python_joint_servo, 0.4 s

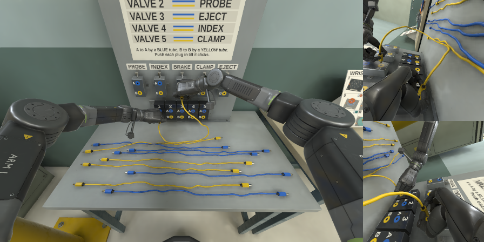R joints 95 20 -90 60 120 -37 -77, 686 2 210, 58 19 -79, -5 98 20, 3, tips 18 34 106, 18 58 108, 6 45 62, -11 44 56, -22 42 51. L joints 98 23 -138 57 30 32 29, 683 124 53, 60 -19 -78, 5 98 -21, 3, tips 18 -34 105, 19 -59 107, 6 -46 62, -10 -43 55, -22 -42 51. Torso joints 264. Base. Head 0 38. Camera 113 0 562, 75 0 -66, 0 -100 0
right.servo_j([1.656, 0.355, -1.572, 1.051, 2.096, -0.638, -1.341])
right.gripper.move(0.003)
right.move_thumb(0.018, 0.034, 0.106)
right.move_index(0.018, 0.058, 0.108)
right.move_middle(0.006, 0.045, 0.062)
right.move_ring(-0.011, 0.044, 0.056)
right.move_little(-0.022, 0.042, 0.051)
left.servo_j([1.716, 0.410, -2.401, 0.987, 0.522, 0.563, 0.513])
left.gripper.move(0.003)
left.move_thumb(0.018, -0.034, 0.105)
left.move_index(0.019, -0.059, 0.107)
left.move_middle(0.006, -0.046, 0.062)
left.move_ring(-0.010, -0.043, 0.055)
left.move_little(-0.022, -0.042, 0.051)
torso.move(0.264)
base.move(0.000, 0.000, 0.000)
head.move(0.001, 0.656)

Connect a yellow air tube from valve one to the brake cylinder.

right.servo_j([1.633, 0.319, -1.527, 0.960, 2.124, -0.679, -1.442])
right.gripper.move(0.000)
right.move_thumb(0.019, 0.043, 0.102)
right.move_index(0.020, 0.050, 0.103)
right.move_middle(0.006, 0.045, 0.063)
left.servo_j([1.668, 0.402, -2.323, 0.910, 0.417, 0.577, 0.567])
left.gripper.move(0.000)
left.move_thumb(0.018, -0.042, 0.101)
left.move_index(0.020, -0.050, 0.102)
left.move_middle(0.006, -0.046, 0.061)
